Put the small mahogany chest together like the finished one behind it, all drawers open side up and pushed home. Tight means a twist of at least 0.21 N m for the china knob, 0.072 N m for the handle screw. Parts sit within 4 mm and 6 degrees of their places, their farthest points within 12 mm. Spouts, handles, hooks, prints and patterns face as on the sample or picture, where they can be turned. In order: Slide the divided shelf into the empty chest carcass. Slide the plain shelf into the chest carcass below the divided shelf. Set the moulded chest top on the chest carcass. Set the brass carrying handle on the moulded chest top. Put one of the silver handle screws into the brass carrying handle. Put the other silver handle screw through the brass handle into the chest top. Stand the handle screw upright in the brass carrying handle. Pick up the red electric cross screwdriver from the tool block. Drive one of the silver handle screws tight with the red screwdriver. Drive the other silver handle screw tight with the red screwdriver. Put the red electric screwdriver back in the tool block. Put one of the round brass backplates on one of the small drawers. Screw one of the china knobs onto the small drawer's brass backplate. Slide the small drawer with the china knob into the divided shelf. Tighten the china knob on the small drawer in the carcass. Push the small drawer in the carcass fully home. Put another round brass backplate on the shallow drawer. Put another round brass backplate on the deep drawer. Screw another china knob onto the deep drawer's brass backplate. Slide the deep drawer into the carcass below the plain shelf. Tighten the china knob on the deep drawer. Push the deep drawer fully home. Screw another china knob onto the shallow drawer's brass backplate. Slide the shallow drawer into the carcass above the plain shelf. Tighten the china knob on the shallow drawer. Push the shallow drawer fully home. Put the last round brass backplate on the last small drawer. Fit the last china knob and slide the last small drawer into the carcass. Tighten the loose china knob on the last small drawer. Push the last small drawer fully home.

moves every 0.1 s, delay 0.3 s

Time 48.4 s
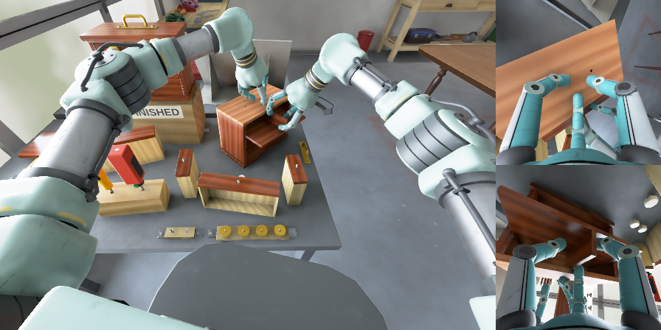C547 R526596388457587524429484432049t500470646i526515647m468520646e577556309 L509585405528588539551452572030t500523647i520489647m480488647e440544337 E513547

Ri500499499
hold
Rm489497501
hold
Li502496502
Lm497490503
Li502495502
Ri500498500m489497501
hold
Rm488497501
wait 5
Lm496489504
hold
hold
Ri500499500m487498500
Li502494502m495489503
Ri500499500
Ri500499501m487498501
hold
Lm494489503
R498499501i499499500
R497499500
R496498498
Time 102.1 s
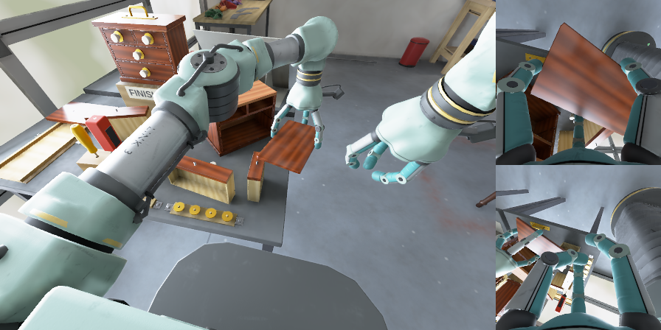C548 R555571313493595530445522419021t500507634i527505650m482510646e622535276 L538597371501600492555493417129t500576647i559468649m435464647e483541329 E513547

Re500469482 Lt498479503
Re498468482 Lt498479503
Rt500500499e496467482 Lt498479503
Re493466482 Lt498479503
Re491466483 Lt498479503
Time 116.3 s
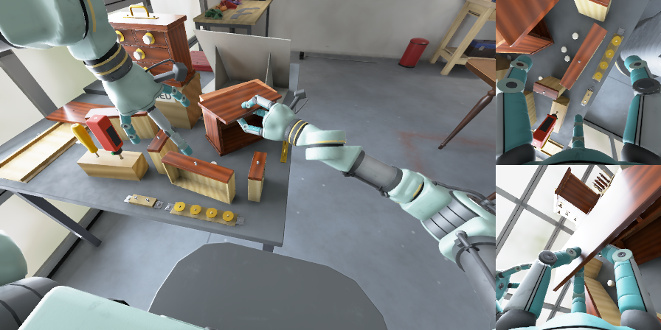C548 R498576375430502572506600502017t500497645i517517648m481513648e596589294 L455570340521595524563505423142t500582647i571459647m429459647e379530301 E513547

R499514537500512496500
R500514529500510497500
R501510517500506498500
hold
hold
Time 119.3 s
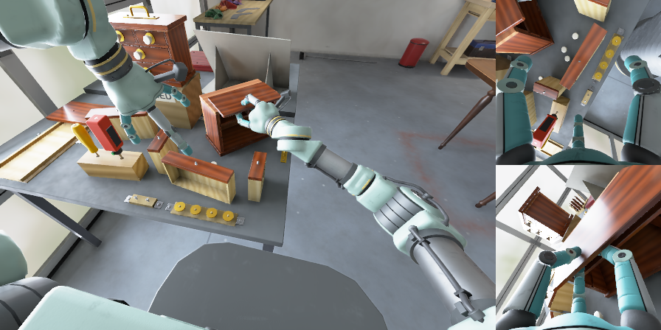C547 R497588395447508585516599500020t500495646i517519648m480514648e580594299 L455570340521595524563505423142t500582647i571459647m429459647e379530301 E513547

Rt500479500i508500499m494502499
Rt500482500i505497499m498500498
R501498498t500491501i500495500m502498499
Rt500499501i497495500
Ri497495500m502498500
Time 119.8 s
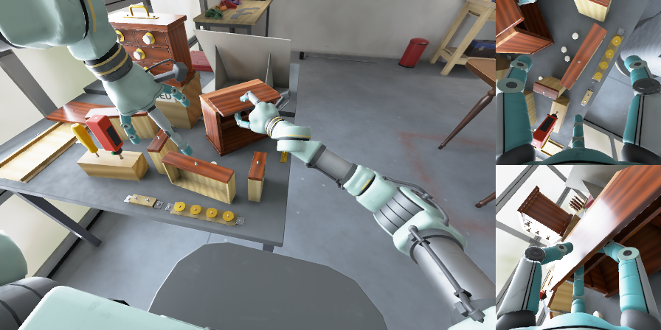C548 R497588395448509585516599500042t500474646i526518647m475515647e580594299 L456570340521595524563505423142t500582647i571459647m429459647e379530301 E513547

Ri497495499
hold
Ri498497499
hold
hold
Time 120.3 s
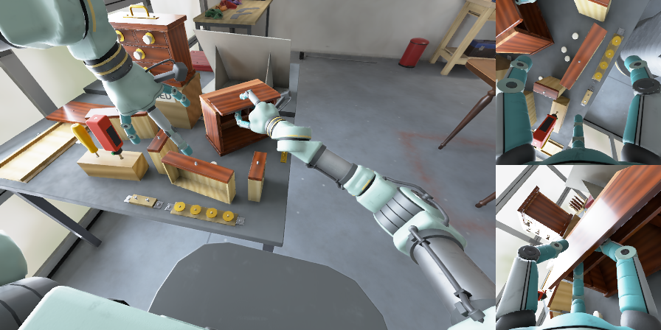C548 R497588395448509585516599500036t500474647i522513647m477513647e580594298 L456570340521595524563505423142t500582647i571459647m429459647e379530301 E513547

R501499499501500501500i500498500
R501500499501500503500
R501502498500500505500i501499500
R501501498500500507500
R501502498500500507500
R500502499500500507500
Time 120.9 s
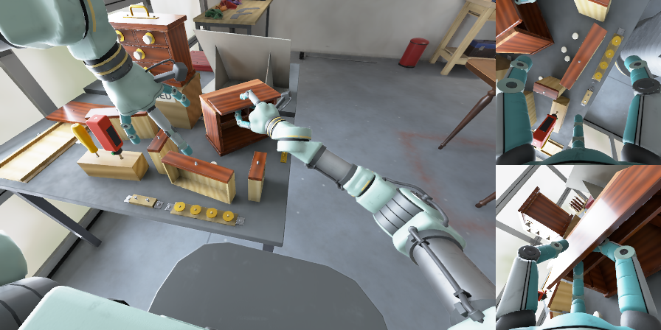C548 R497589395447507585514599501035t500474647i522512646m477513647e580596298 L455570340521595524563505423142t500582647i571459647m429459647e379530301 E513547

R501502499500501507500i501500500
R502502500500501507500
R506501502500500506500i500501500
R512500505i500501500
R517498508
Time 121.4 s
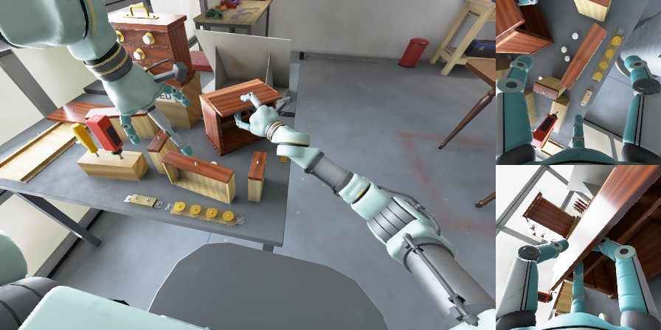C548 R497590395447502585503600500036t500474647i523512647m477513647e577602295 L455570340521595524563505423142t500582647i571459647m429459647e379530301 E513547

R519498509
R518498509
R516497508
R512496506
hold
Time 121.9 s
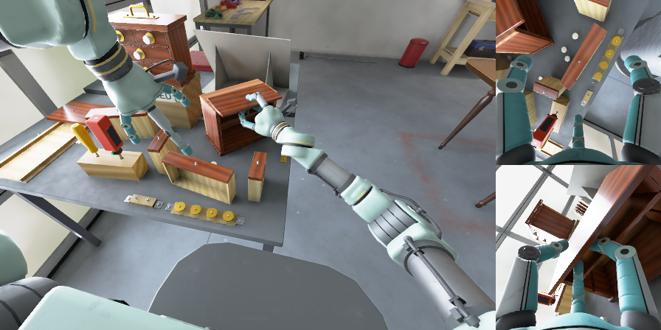C548 R502590398447500585500600500036t500474647i523513647m477513647e580600295 L456570340521595524563505423142t500582647i571459647m429459647e379530301 E513547

R503498500
hold
hold
Rt500514500i495498500m505497500
Rt500519497
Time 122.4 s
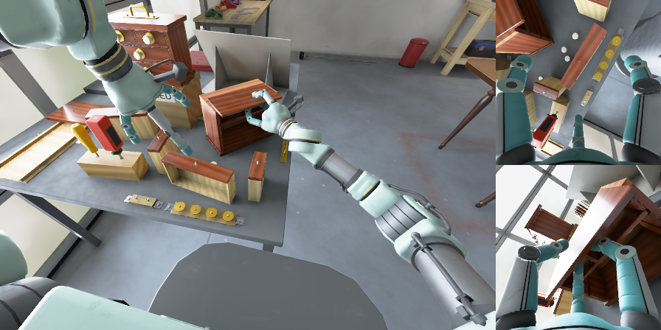C548 R506590400447500585500600500036t500474647i523513647m477513647e582598296 L455570340521595524563505423142t500582647i571459647m429459647e379530301 E513547

Rt500520495i496498500m504498500
Rt500520492
Rt500522489
Rt500522488i499496499m501496499
Rt500522486i499491498m502492498
Rt500523484i498486497m502487497
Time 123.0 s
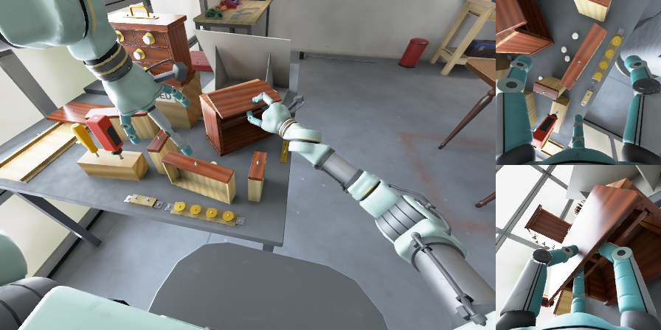C547 R506590400447500585500600500019t500494644i519514647m481514647e582598296 L455570340521595524563505423142t500582647i571459647m429459647e379530301 E513547

Ri498482496m503482496
Ri496480495m504480495
hold
hold
R500498499
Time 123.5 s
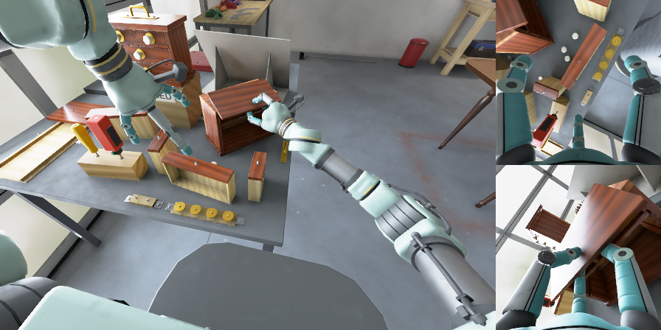C547 R506589400447500585500600500018t500497644i519515647m481515647e582598296 L455570340521595524563505423142t500582647i571459647m429459647e379530301 E513547

R500496499
R500492499
R500489499
R501485499
R501485498
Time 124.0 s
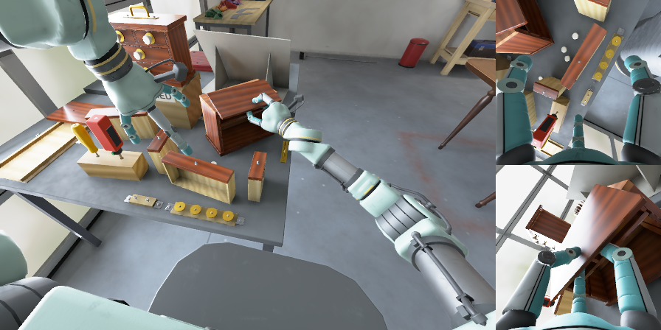C547 R506589400447500585500600500017t500497644i519514647m481514648e582597296 L455570340521595523563505423142t500582646i571459647m429459647e379530301 E513547

R501488498
R501493498
hold
hold
R509497489498500498500e512496497 L503499502502507502500t500496500i497502500m504502500
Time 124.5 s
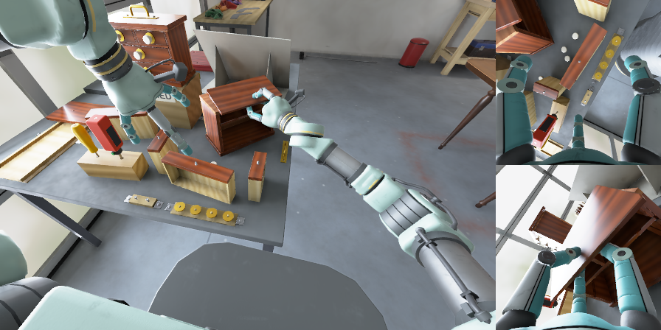C548 R506584400447500585500600500017t500497644i519514647m481514648e583594297 L455570339521595524563505423142t500582647i571459647m429459647e379530301 E513547

R518496478495499497500e528489493 L505499507504515504500t500488500i490506500m510506500
R528495468492498495500e544479489 L508499512506523507500t500488500i490506500
R531495464490498494500 L511499515508528508500t500490500i491505499m508505499
R532497462490498494500 L512500517509531509500t500494500i491505499m508505499
R530501463490498494500i499493498m501493498 L512500520510534510500t500495500i490506500m509505500
R523514471492498495500i499490497m501490497 L512500521510535510500t500495500i489506500m510506500
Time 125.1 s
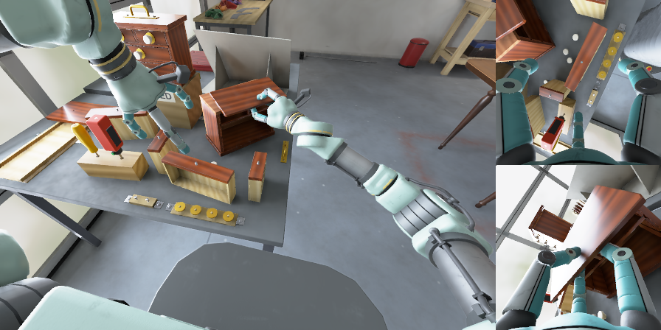C548 R512584393446507584504600494017t500497644i519514647m481514648e595589294 L457571342521595524549511413125t500570647i561465647m439465647e382530304 E513547

R515527480494498496500i498486496m501486496 L513499522510536511500t500494500i489506500m510506500
R507540489i497481495m503481495 L514499522510536511500t500493500i490506500m510506500
R502544495i494479494m506479494 L514499523510536512500t500492500i490506500m510506500
R499544497i492478493m508478493 L514499523510536512500t500492500i490506500m510506500
R498541498 L514499522510536512500t500491500i490506500m510506500
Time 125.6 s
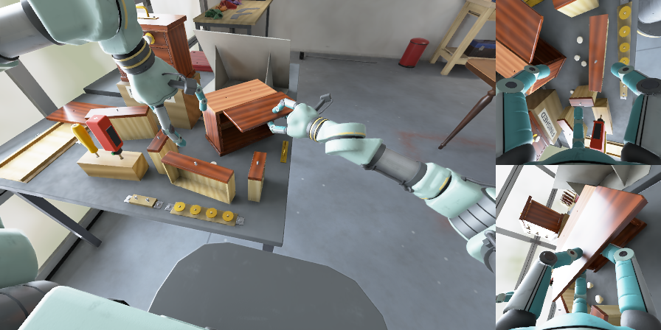C547 R522591381445522581512598482018t500499643i519517647m481517647e607584288 L462571353519594527494529405093t500559647i544474646m454474647e388533311 E513547

R498537497 L514499522510536512500t500491500i490506500m511506500
R498533496 L514500522509536512500t500489500i490506500m511506500
R498529496 L515500523509536512500t500488500i490506500m511506500
R499525496 L515500523509536513500t500488500i491505500m510506500
R500516497 L515499523510535513500t500487500i495503500m505503500
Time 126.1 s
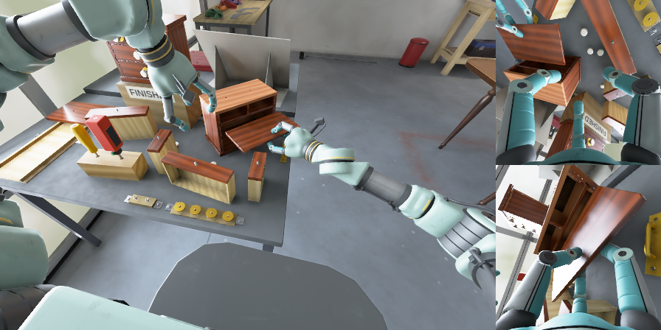C548 R521608380445522581513597481017t500498644i518515647m482516647e604596284 L467571362518594530447535423063t500547647i531482647m468482647e395536318 E513547

L515499523510535513500t500487500i497502500m504502500e523515517
Re497505499 L514499523510535513500t500496499i494503498m507504498
L514500523509536513500t500488495i482510492m518511492
R500499499 L514500523509536514500t500495498i496502498m504502498
L514500523509535514500t500489497i491505496m509505496
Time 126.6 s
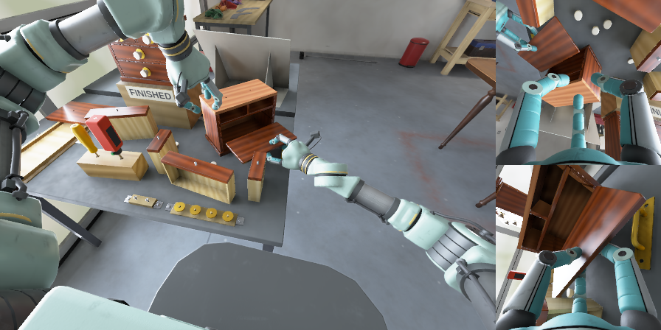C548 R521616380445522581513597482017t500498644i518515647m482516647e602601282 L474572373518593533409528470032t500527647i520489646m480489647e404541325 E513547

R500498499 L514500523509535514500t500505502i508496503m492495503
L514501523509535515500t500504503i509495504m491495504
L515500522509535515500
L515501522509535515500
L514500522509535515500
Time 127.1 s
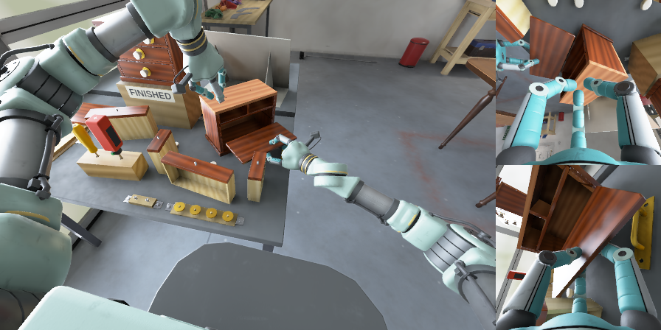C548 R521616380445522581513597481017t500498644i518515647m482516647e602602281 L479572382517592535402511517018t500521645i513493644m487493644e413545330 E513547

L514501522509535515500
L514501522509535515500
L513502522509535516500
L513502522509535516500
L513502522509534517500
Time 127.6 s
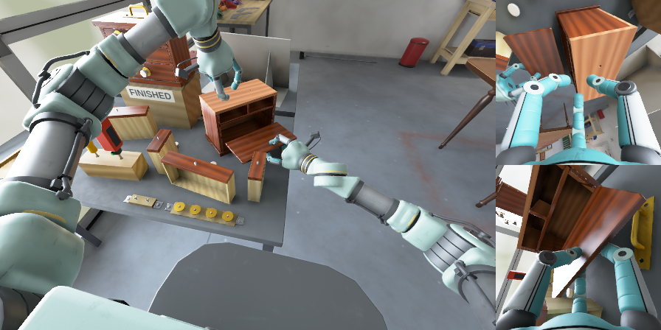C548 R520616380445522581513597481017t500498644i518515647m482516647e602602281 L485573393516591538423487563030t500523647i520489647m480489647e424550334 E513547

L513503522509534517500
L513503521509534517500
L513504521508535517500
L512505520508534516500
L510507517507530515500
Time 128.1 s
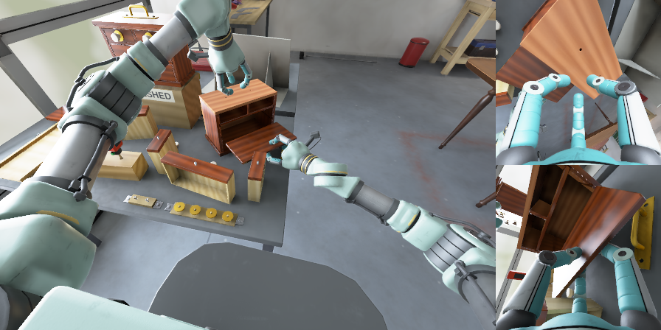C548 R520616380445522581513597481017t500498644i518515647m482516647e602602281 L490575403515590541468465588030t500523647i520489647m480489647e435553336 E513547

L508509513506524512500
L506510509505518510500
L504511506504513507500
L502513502503508504500
L500513500
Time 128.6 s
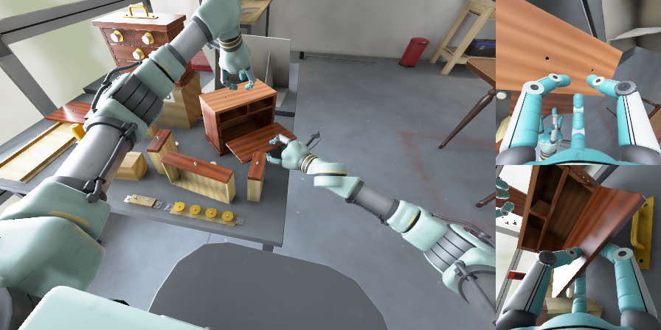C548 R520616379445522581513597481017t500498644i518515647m482516647e602602281 L495578411514589544516455588030t500523647i520489647m480489647e444555337 E513547

L499510498
hold
L500500498
hold
hold
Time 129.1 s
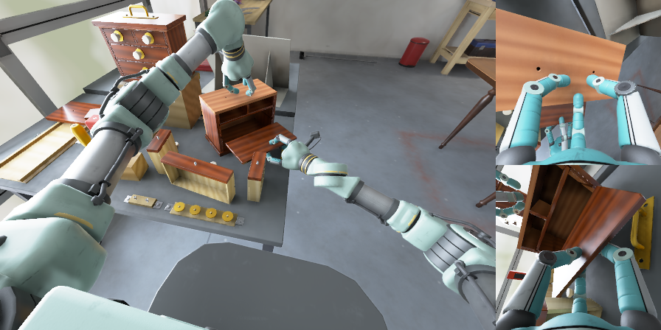C548 R520616379445522581513597481017t500498644i518515647m482516647e602602281 L495584412514588545527453584030t500523647i520489647m480489647e444558337 E513547

L501503497
L501508496
R497497502501500501500 L501512496
R495496505501500502500 L501511496
R492496508501501503500 L501510497
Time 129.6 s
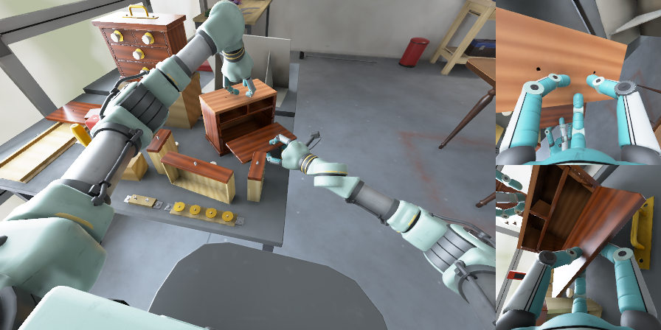C548 R520616379445522581513597481017t500498644i518515647m482516647e602602281 L496585412514588545526453584030t500523647i520489647m480489647e443559337 E513547

R493496510501501503500 L501509498499500500500m499496501
R494497507 Lm499494502
R498498504 Li500494502m498493502
Lm497492503
Li500492503m497491503
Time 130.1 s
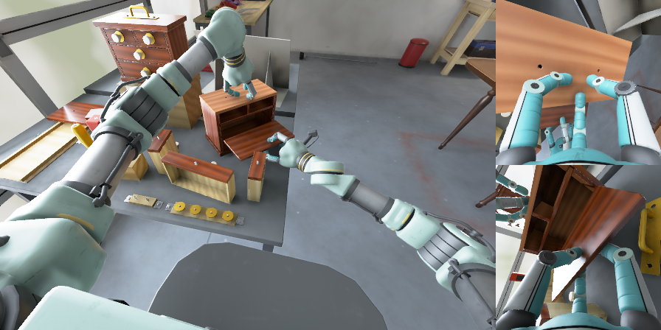C547 R518615383445520581510598483017t500498644i518515647m482516647e599603284 L496586412514588546526452584027t500523647i521493645m481494645e443560337 E513547

Lm497490503
Li500491503m496489503
Li500490503m496488503
Li500489503m496487503
Li501488503m496487503
Li501488503m496487503
R500499500 Li501487503m496487504
Li501487503m496486504
Li501486503
R499499500 Lm495486504
